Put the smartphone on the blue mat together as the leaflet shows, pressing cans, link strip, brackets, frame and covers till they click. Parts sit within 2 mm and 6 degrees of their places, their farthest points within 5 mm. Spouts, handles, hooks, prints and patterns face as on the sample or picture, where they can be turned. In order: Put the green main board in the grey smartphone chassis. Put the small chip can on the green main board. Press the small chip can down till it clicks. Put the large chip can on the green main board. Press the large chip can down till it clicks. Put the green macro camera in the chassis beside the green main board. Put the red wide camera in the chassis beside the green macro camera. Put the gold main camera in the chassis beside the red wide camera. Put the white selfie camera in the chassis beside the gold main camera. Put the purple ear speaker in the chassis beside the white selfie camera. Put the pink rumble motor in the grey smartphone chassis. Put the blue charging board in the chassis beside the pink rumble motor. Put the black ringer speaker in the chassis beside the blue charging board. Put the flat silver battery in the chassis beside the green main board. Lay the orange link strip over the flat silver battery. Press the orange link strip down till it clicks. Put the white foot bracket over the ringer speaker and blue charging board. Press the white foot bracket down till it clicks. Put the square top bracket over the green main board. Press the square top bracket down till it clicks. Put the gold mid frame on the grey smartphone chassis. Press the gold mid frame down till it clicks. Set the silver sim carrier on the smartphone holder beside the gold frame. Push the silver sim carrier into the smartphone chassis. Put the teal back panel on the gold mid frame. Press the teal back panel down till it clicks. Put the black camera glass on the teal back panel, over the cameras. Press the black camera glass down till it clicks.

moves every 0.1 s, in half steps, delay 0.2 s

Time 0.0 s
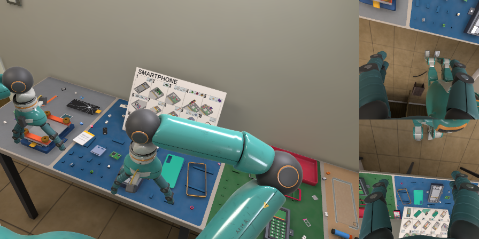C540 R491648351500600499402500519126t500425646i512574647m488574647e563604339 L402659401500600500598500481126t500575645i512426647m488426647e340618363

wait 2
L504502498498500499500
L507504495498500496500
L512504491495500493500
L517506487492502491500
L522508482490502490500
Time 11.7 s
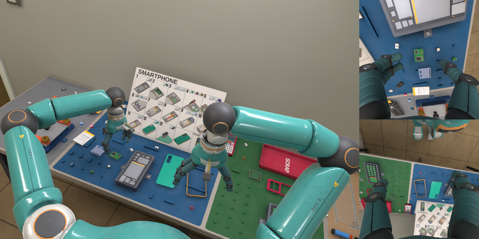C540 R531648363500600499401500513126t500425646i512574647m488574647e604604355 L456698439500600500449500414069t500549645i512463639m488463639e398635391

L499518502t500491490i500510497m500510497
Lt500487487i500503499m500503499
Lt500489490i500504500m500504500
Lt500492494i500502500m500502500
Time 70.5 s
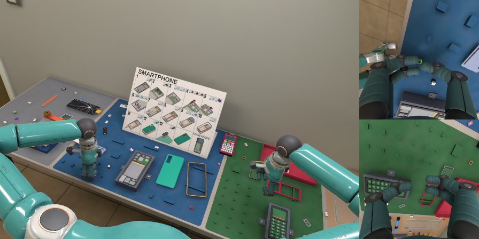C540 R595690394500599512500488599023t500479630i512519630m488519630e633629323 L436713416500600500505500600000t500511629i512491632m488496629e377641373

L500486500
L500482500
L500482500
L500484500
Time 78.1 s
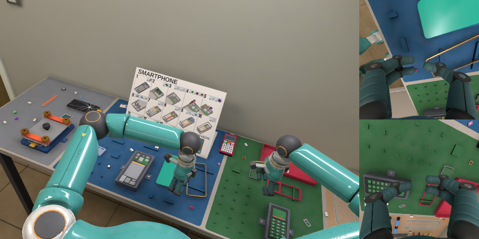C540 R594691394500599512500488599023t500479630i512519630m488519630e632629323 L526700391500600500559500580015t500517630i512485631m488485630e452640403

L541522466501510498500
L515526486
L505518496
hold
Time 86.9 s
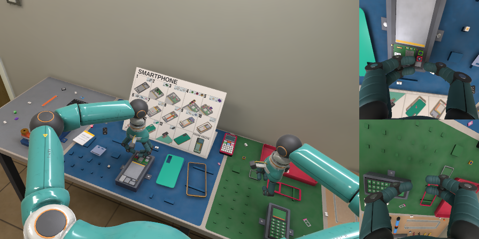C540 R594691394500599512500488599023t500479630i512519630m488519630e632629323 L477705436499600497402500520014t500517629i512485631m488485630e413640399

R499504562495520501500t500503500i500497500m500497500 L491446492
R500506585495526501500t500501500i500499500m500499500 L489432491500502500500
R500508597495530501500t500502499i500498499m500498499 L489440491e492470491
R500508601495532501500t500499500i500499500m500500501 L493460492e493476492
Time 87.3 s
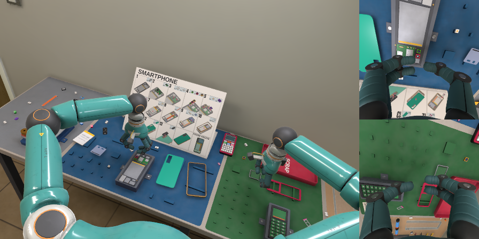C540 R595692410501600508516492598019t500482629i512517630m488517630e629628336 L475692434499600498402500522014t500517629i512485631m488485630e411635398

R500508601495534501500t500501499i500498499m500498499 L498480496
R500510601494534503500t500502501i500498501m500498501
R501512602494534503500t500501500i500499500m500499500
R503520596495532501500t500501501i500499501m500499501
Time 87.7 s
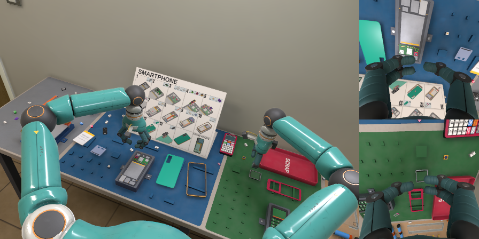C540 R594693429500600503538497592016t500483629i512516630m488516630e617630357 L474688433499600497402500522014t500517629i512485631m488485630e410632397

R500542576497524501500t500501499i500499499m500499499
R500562553500516500500t500499500i500500501m500499500
R503560527t500501500e478530526
R502542508e494514510
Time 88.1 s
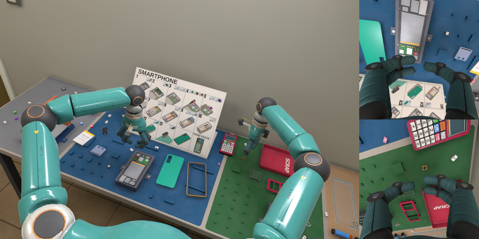C540 R594702446500600500555501584014t500484629i512515630m488515630e604638373 L474688433499600497402500522014t500517629i512485631m488485630e410632397

R500518500
R500504500i500499499
R502500501500500500500
hold
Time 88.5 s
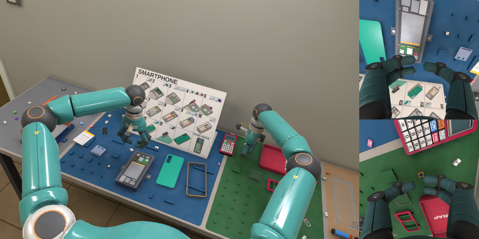C540 R595708447500600500555500583014t500484629i512515631m488515630e603640374 L474688433499600497402500522014t500517629i512485631m488485630e410633397

hold
R502516501
R503530502500502500500
R504542505
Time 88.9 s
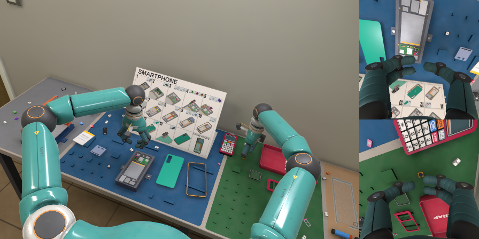C540 R595710447500600500555500583013t500484629i512515630m488515630e603641374 L474688433499600497402500522014t500517629i512485631m488485630e410633397

R502546504500502500500
R502538501
R502522501
hold
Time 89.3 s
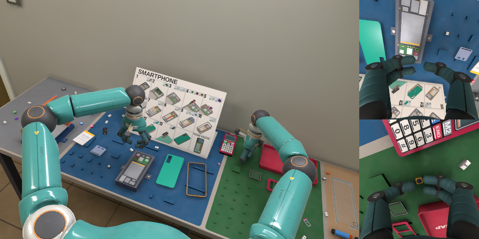C540 R596718448500600500556500583013t500484629i512515630m488515630e603646375 L474688433499600497402500522014t500517629i512485631m488485630e410633397

R500506500
Rt500499501m500501501
hold
Rt500503501i500496501m500497501
R499500502t500504501m500496501
R497494501i500495500
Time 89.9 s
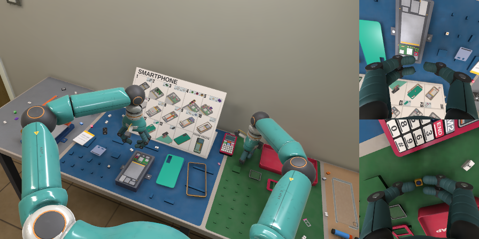C540 R596718448500600500557500583013t500484629i512514630m488514630e602646375 L474688433499600497402500522014t500517629i512485631m488485630e410633397

Rt500504500i500495500m500495500
R500496500t500499500i500500499m500495500
Rm500495500
Rt500501499i500498499m500500499
